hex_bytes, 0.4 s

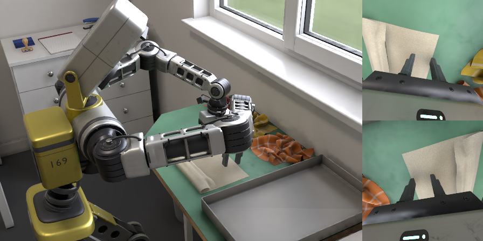R 126 846 1166, -13 99 -6, -89 -15 -42, 39. L 71 845 1285, -13 99 -6, 90 14 42, 39. Base. Camera 875, -3 50 86, 100 5 0

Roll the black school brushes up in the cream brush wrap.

7FF7DF89999B812802A5080381689A6658017F6A4F800800800
